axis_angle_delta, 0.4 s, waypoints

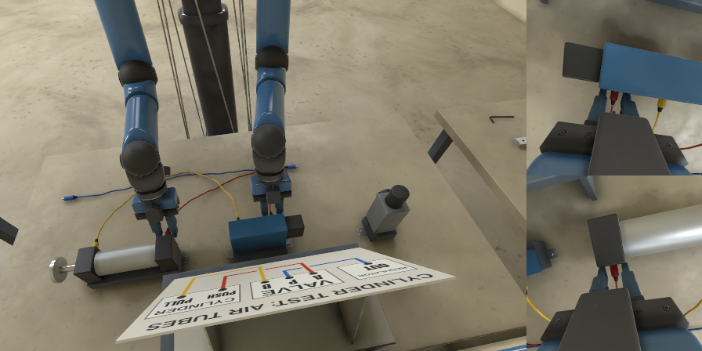R 623 -167 70, 31 0 -95, -1 -100 0, 28. L 624 109 70, 31 -1 -95, -1 -100 0, 28. Base. Camera 988 22 747, -59 10 -80, 18 98 0

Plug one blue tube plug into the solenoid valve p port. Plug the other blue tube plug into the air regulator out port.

right position: -2.9 -1.8 2.7; rotation: 0.01 0.01 -1.00 4.7
left position: -2.9 0.6 2.8; rotation: 0.00 0.02 1.00 5.2
